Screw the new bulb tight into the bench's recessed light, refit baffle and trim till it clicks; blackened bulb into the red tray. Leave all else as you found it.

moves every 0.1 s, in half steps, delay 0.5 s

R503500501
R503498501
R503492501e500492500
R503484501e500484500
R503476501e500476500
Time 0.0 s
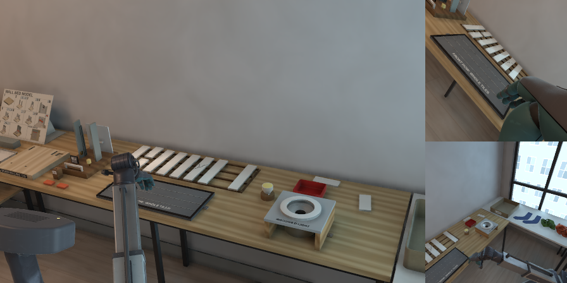C526 R415744645500600500525500597093t515490622i521603619m504605623r487605619l472601598e415708597

R502470499e500470500
R504464499e502464499
R504458500e502458499
R503450501e501452502
R503444501e501444502
R503444501e499446503
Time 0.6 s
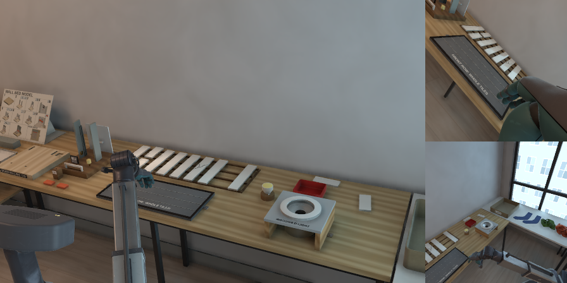C526 R414741645500600500525500597093t515490622i521603619m504605623r487605619l472601598e415705597

R503448501e501450502
R503452501e500452500
R503454501e500454500
R503456501e500456500
R503456501e500456500
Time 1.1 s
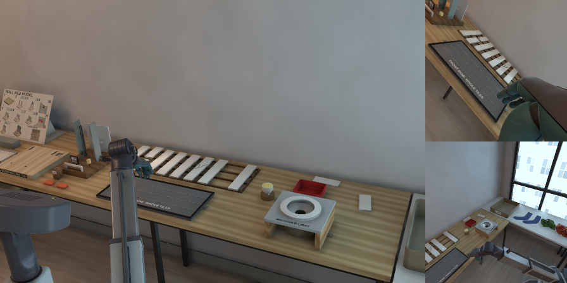C526 R415729645500600500525500597093t515490622i521603619m504605623r487605619l472601598e415693597

R504454500e500454500
R504452499e502452499
R502452499e500452500
R503452501e500452500
R503452501e501454502
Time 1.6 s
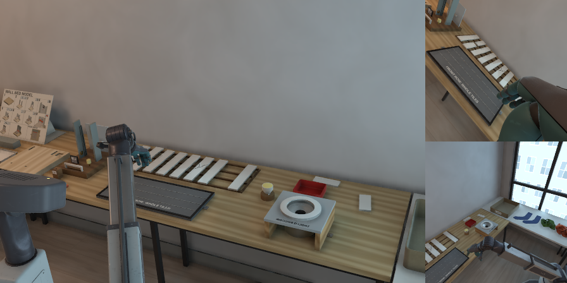C526 R414716645500600500525500597093t515490622i521603619m504605623r487605619l472601598e415680597

R503456501e500456500
R503460501e500460500
R504460500e500460500
R504456500e502456499
R503454501e501456502
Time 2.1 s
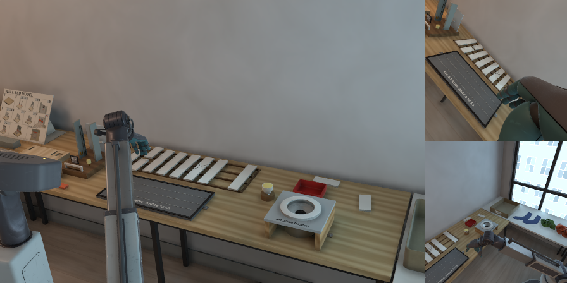C526 R414703645500600500525500597093t515490622i521603619m504605623r487605619l472601598e415667597

R503458501e500458500
R503462501e500462500
R504464500e500464500
R504458500e500458500
R503456501e500456500
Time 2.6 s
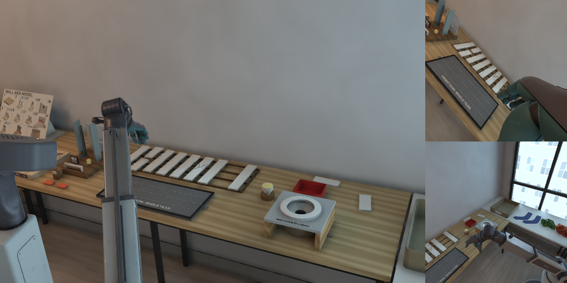C526 R415692645500600500525500597093t515490622i521603619m504605623r487605619l472601598e415656597

R503454501e501456502
R503458501e500458500
R504460500e500460500
R504460500e500458500
R504454500e500454500
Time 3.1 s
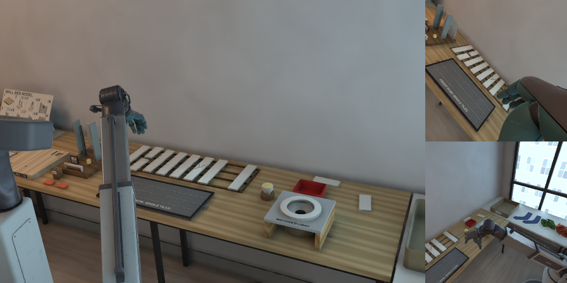C526 R415681645500600500525500597093t515490622i521603619m504605623r487605619l472601598e415645597

R503454501e500454500
R503460501e500460500
R503468501e503468501
R504474500e500472500
R504480500
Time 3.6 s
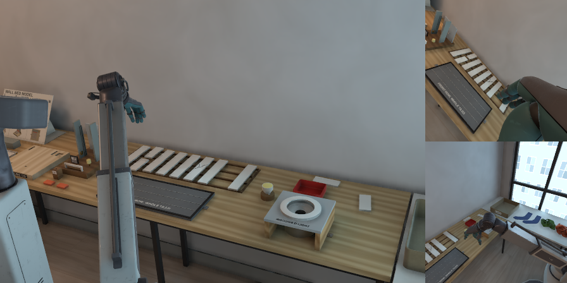C526 R415670645500600500525500597093t515490622i521603619m504605623r487605619l472601598e415634597

R504490500
R503496501
hold
hold
hold
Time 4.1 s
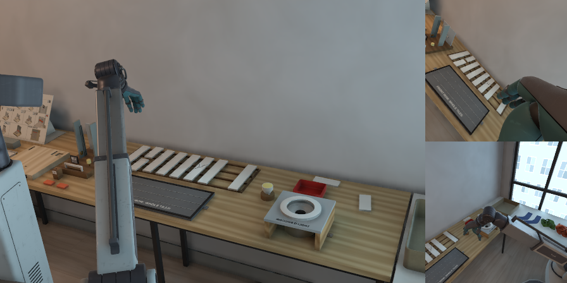C526 R414660645500600501524500597093t515490622i521603619m504605623r487605619l472601598e415624597

B502499500
B508497500
B518493500
B529489500
B539485500
B547482500
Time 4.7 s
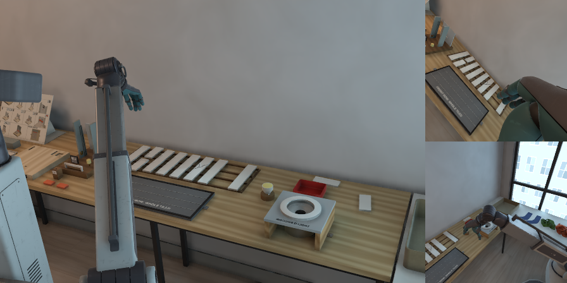C526 R414659645500600500525500597093t515490622i521603619m504605623r487605619l472601598e415623597

B554480499
B559478499
B562476500
B562476500
B562476500
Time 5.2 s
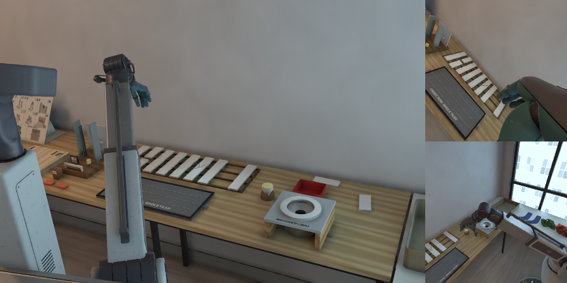C526 R421659655500600501525499597093t515490622i521603619m504605623r487605619l472601598e422623608

B560477500
B556478500
B549481499
B542484499
B533488500
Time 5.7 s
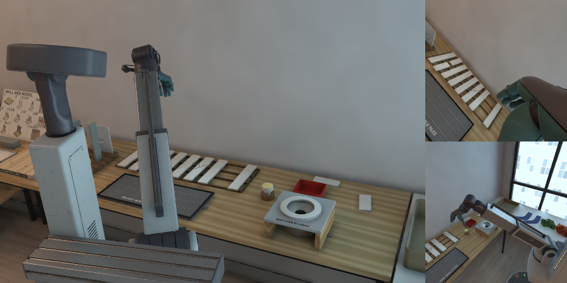C526 R441659683500600500525500597093t515490622i521603619m504605623r487605619l472601598e441623634

B523492500
B513495500
hold
hold
hold
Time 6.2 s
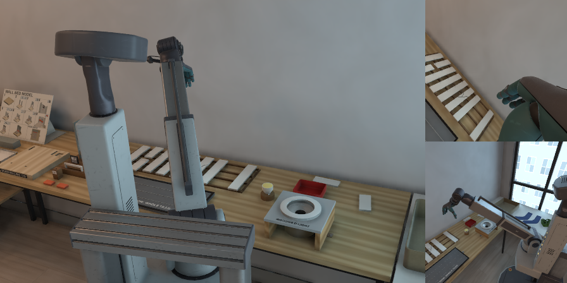C526 R459659708500600500525500597093t515490622i521603619m504605623r487605619l472601598e459623659

hold
hold
hold
hold
hold
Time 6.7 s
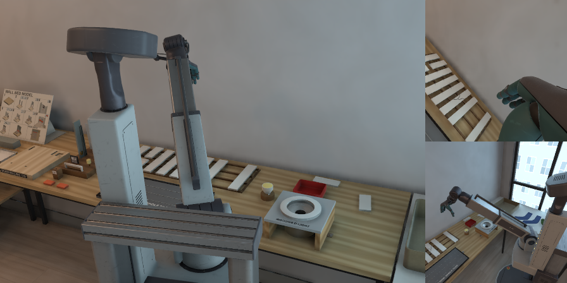C526 R462659713500600500525500597093t515490622i521603619m504605623r487605619l472601598e462623665

Rr500499500
Ri501500500m501500500r500482503l500494503
Ri502500500m502500500r501452496l501474507
Ri502500500r502439475l507445495
Rr503450462l509442475
Rr503474464l507463469
Rr501491481
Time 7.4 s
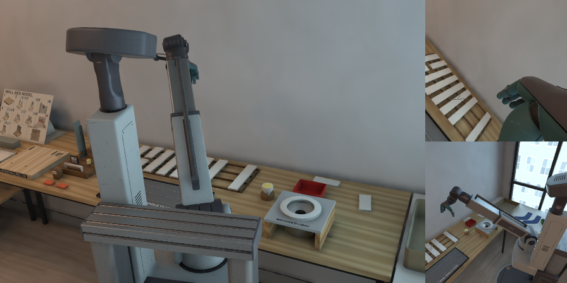C526 R462659713500600500525500597093t515490622i521603619m504605623r487604620l472601599e462623665

Rr501499494l502497493
R506502500t500502500i500499501m500498500r500499497l502498494
R521510494500502500500t500505500i500496502m500495500
R539522485500504500500t500508500i500493502m500492500
R567538475502506499500t500510500i500491503m500490500r500500499
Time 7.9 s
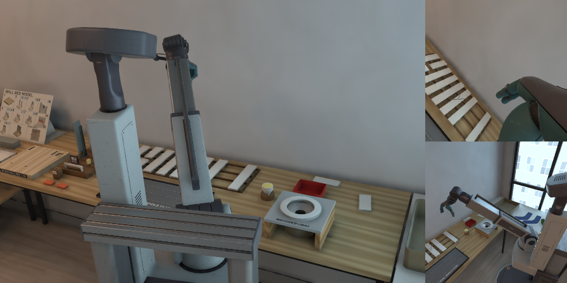C526 R462659713500600500525500597093t515490622i523603619m506605623r491533583l480535579e462623665

R586552468502508499500t500511500i500490502m500489500l501500500
R599560463502510499500t500511500i500491502m500489500
R604564459502510499500t500511500i500491501m501489500
R608564458502510499500t500509500i500493500m501489500
R608564458502512499500t500506500i500493500m500495500
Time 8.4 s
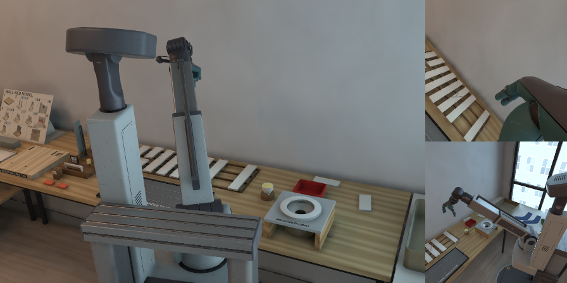C526 R467662711500600501527499596086t515497622i523598621m506598623r491531579l481532571e465625663

R609564460501512497500t500505500m500496500
R607564460501510497500t500501500i500499500m500499500
R607566460501510497500t500508498i500492499m500491498r500499498l501500499
R606564458503510497500t500497500i500499500m500499500r500500499l501500500
R606564458503512497500t500499500i500499500
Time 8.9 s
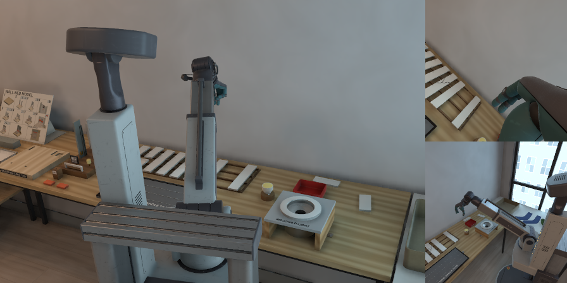C526 R494678700500600503535497594054t515513622i523583623m507581623r491531578l482532571e484640651

R604564459501512497500t500507499i500495500m500497500r500500499
R604564459502512499500t502525494i499486499m499487497r500499496l501499497
R604564459501510497500t500499500i500501500m500501500r500500501l500500501
R604566459501510497500m500507501r500500501
R605564461501510497500
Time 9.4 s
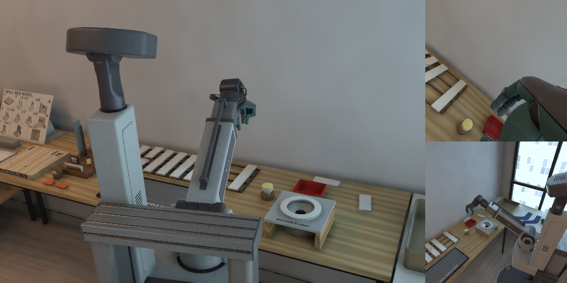C526 R521695689502600505544494590045t515517622i523578623m506576622r491531578l482532570e504656639

R607564460501512497500
R605566461501512497500
R601570460501510497500
R595576463501510497500
R577586471501508497500
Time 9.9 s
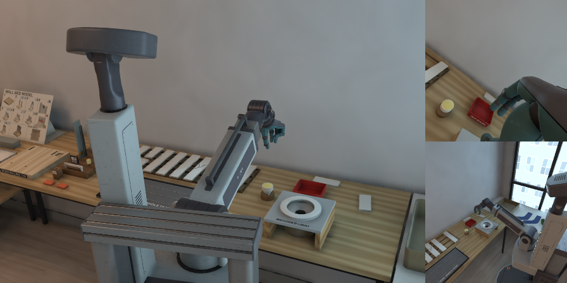C526 R549713677503600507552493585041t515520621i523576623m506577623r491531578l482532570e523671629

R555594482501506497500
R529584491
R510562498
R503532501
hold
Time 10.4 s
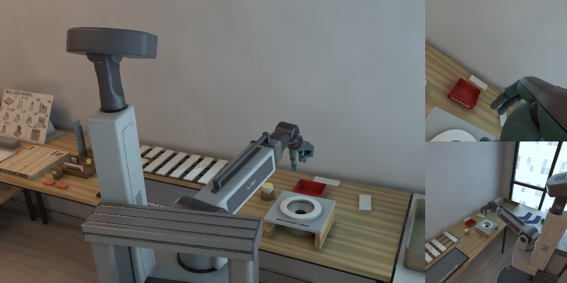C526 R575731667505600508560490580045t515517622i523578623m506578623r491531578l481532571e542687620

hold
hold
hold
hold
R501500504
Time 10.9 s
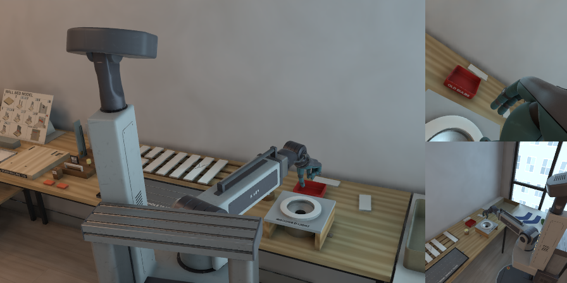C526 R580747665506599508561490579045t515517622i523578623m506578623r491531578l481532571e548701618

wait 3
R503520507
R507544514
R511572524501500497500
R515592529
R510592522
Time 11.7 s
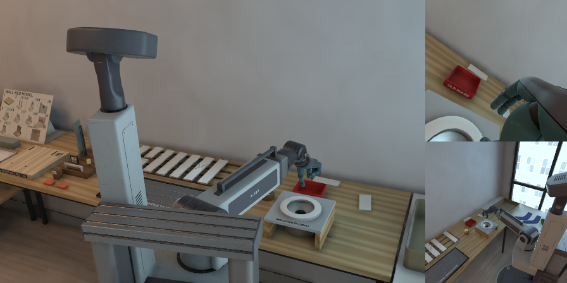C526 R581747665506599508561490578045t515517622i523578623m506578623r491531578l481532571e548701618

R507580512
R502556506
R501534502
R498516501
R501504502
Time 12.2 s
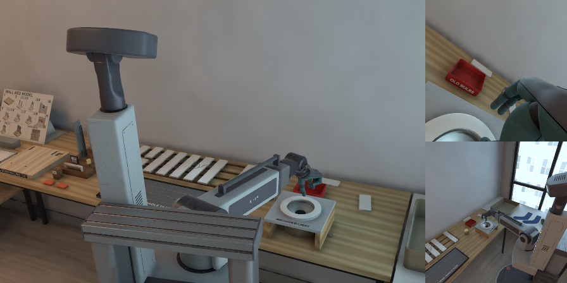C526 R583764670507599509561489578045t515517622i523578623m506578623r491531578l481532571e549713622

hold
hold
Rt500502500i500498500m500498500
Rt500506500i500495500m500495500
Rm500495500
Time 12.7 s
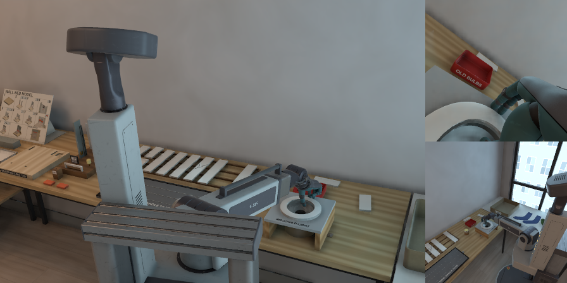C526 R584774671507599509561488578045t515517622i523578623m506578623r491531578l481532571e550724623

Ri500496500m500495500
Rt500503500i500496500m500495500
Rt500503500i500496500m500495500
Rt500503500i500496500m500495500
Rt500503500i500501500m500500499
Rt499504500i500501500m500501499
Rm500501500
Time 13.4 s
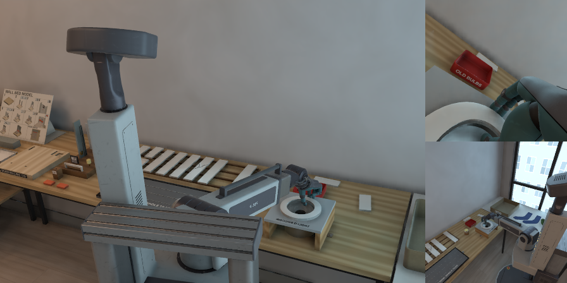C526 R584774671507599509561488578034t515523622i523572623m506572623r491531578l481532571e550724624

Rt500504500
Rt500504500
Rt500504500
Rt500504500
Rt500502499i500498500m500497499
Rt502513495i499492499m500492497r500500497l501500498
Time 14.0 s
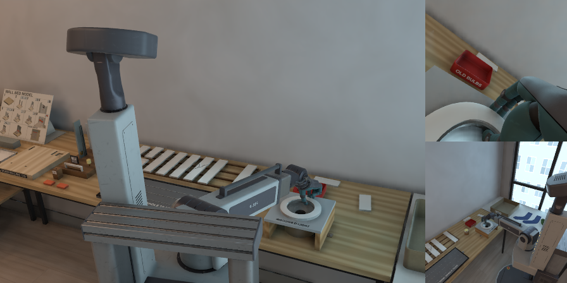C526 R584774671507599509561488578028t515528622i523571623m506571623r491531578l481532571e550724624

Rt503524489i499485497m499486495r500499496l502499496
Rt505532483i498482495m499482493r500499496
Ri498482495r500499496l502500496
Ri498482495m500482493r500499496l502500496
Rr500499496l501499496
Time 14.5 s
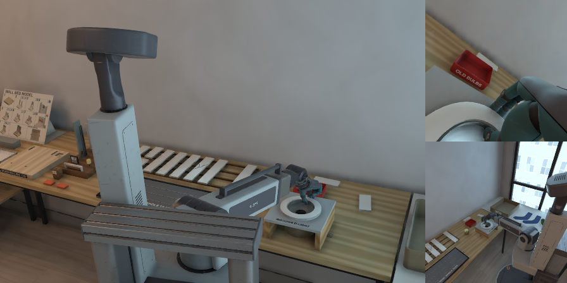C526 R584774671507599509561488578024t515532622i524571623m506571623r491531578l481532571e550724623

Rt504531484m499482493r500499496l501499496
Rr500499496l501499496
Rr500499496
R501502504502500499500r500499496l500500498
hold
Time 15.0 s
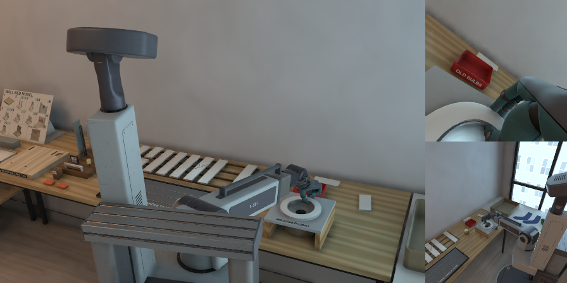C526 R584774671507599509561489578019t515534621i524569623m507569622r492529572l483531563e551724624

Rr500500496l500501499
hold
hold
hold
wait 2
R501504504
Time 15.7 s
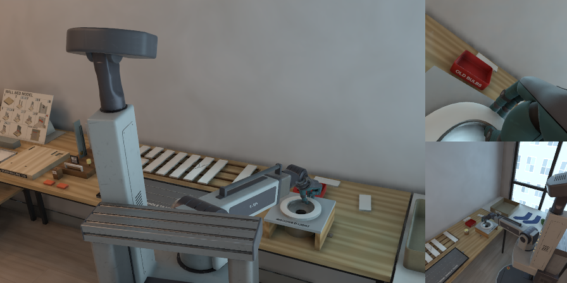C526 R584774671507599509561488578019t515534621i524568623m506569623r492528566l483530557e551724624

hold
R501506504
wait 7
R501500504
R501494504
R501488504
R501484504
R501482504
R503482503
R503480501498500501500
R500476500496500501500
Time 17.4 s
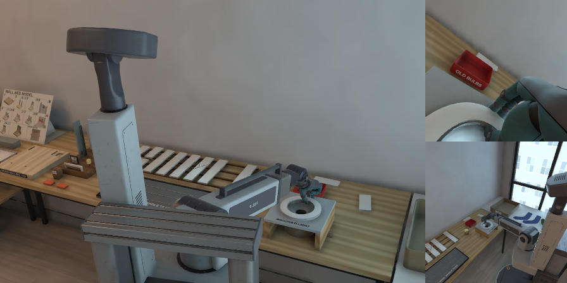C526 R584774671507599509561489578019t515534621i524568623m506568622r492528565l483531557e551724624

R501468502493500505500t505532483m499484494r500501498
R501462502492500507500
R501462504493500505500
R501464502495500504500
R501476502
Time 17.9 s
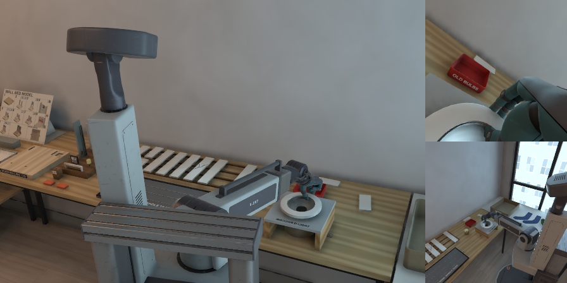C526 R584769671507599509561489578019t515533621i524567623m506567622r492528565l483531557e551720624

hold
hold
hold
hold
R515500490500504500500
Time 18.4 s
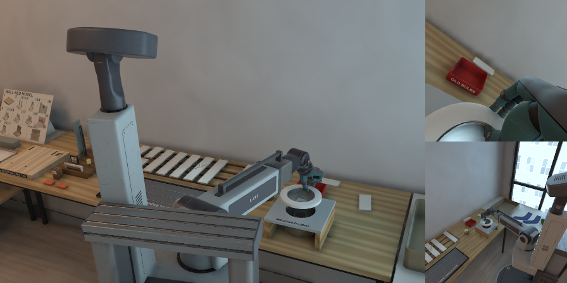C526 R584760671503600504561495579019t515533621i524567623m506567622r492529565l483531557e552711626

R535500479500508500500
R559500463500512500500
R577500450497514499500
R593500440497516499500
R598500436499518498500
R600498435499520498500
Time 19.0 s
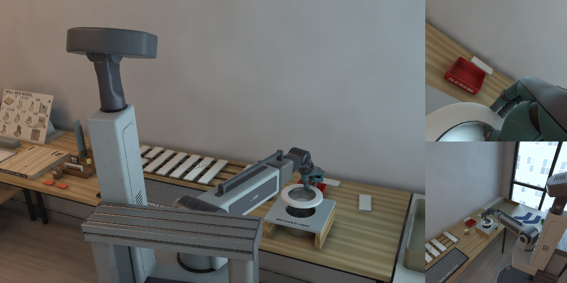C526 R586759670503600504563495578019t515533621i524567623m506567622r492529565l483531557e553710626

R599498433497520499500
R602500434497520499500
R600500435499520498500
R598504436499520498500
R592514438497518499500
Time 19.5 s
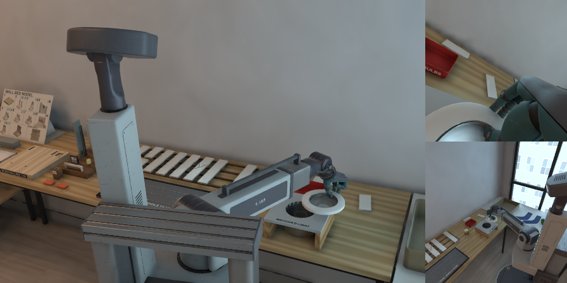C526 R608760655504600504573494568019t515533621i524567623m506567622r492529565l483531557e567710617

R569552455497514499500
R540590476
R516610492499504498500
R504610499
R498592501
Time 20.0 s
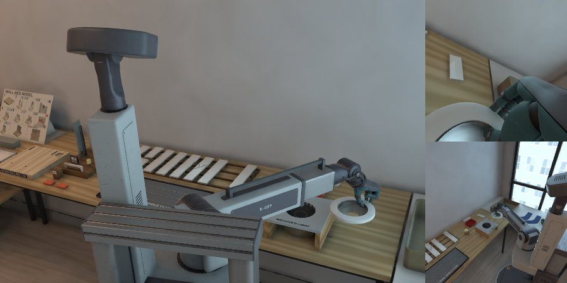C526 R634760637505600502584494554019t515533621i524567623m506567622r492529565l483531557e587711606

R496570501
R497546503
R499528503
hold
hold
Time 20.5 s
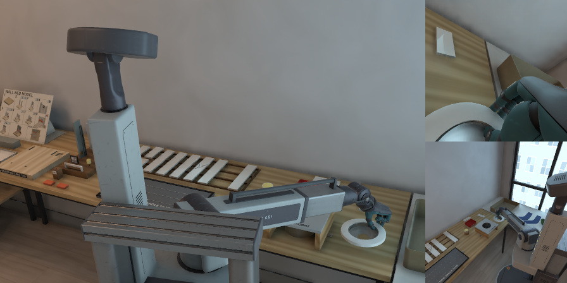C526 R642784632506600502587494549019t515533621i524567623m506567622r492529565l483531557e595729603

hold
hold
R501502502t502517493i499491498m500492497l501500500
Rt501500500i500501500m500499500r500500499l500500499
Rt500499500m500501500r500500501l500500501
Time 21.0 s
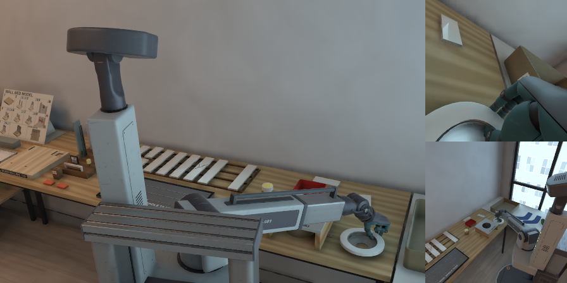C526 R642793632506600502587494549019t515534621i524568623m506568623r492529565l483531557e595739603

Rr500500501l500500501
Rt500500499i500501500m500501500r499500500
R499500503500502500500t500500499r500500499
Rt500496500i500505500m500505500r500501500
R501498502t500488500i500508500m500508500r500501506l500500502
R501488502t500486501i500511501m500510500r499501507l500501509
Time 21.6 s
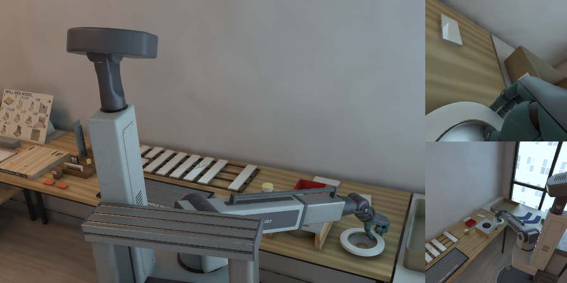C526 R642793632506600501587494549023t515532622i524569623m506569623r492529565l483531556e596739603

R501472502t500487500i500512500m500511500r499501508l500501507
R498448501t500490501i500510500m500509500r499501507l499501507
R496424501t500494500i500505499m500505500r500501503l499501504
R491400505500508500500i500501500m500501500r500501503l500501505
R477392513498518501500i500498500m500498500l500501504
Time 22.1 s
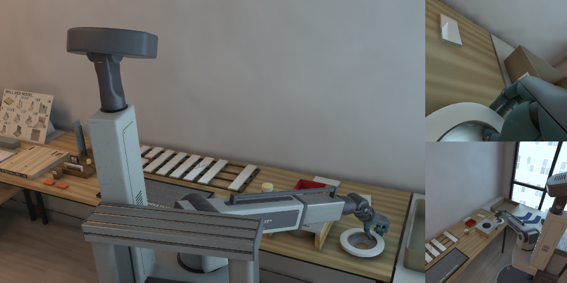C526 R642793632506600501587494549033t515526621i524574623m506574623r492529567l483531558e595739603

R440420527498546505500l500501502
R406458539498574507500i500497500l500500502
R390484547500590504500
R385496547500594504500
R381500548500596506500
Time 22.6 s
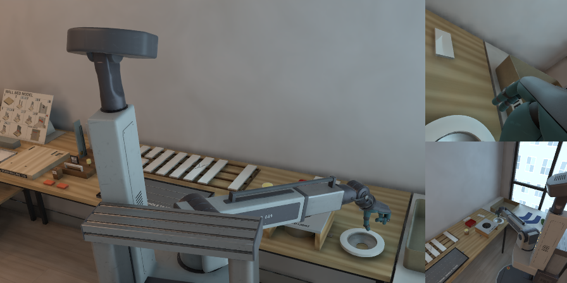C526 R641777632506600501588494547060t515512622i524587623m506586623r491531577l482532568e594725603

R381500548500594506500
R381502548502594506500
R381502548503594507500
R384502545505592507500
R396502541504584505500
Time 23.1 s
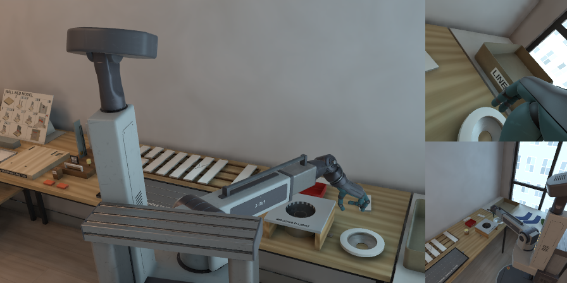C526 R618766641501600500599498485058t515511622i524584623m506584623r491531578l482532571e571714625

R416504533502566506500
R443504523501544504500
R471504513501524504500
hold
R499502503
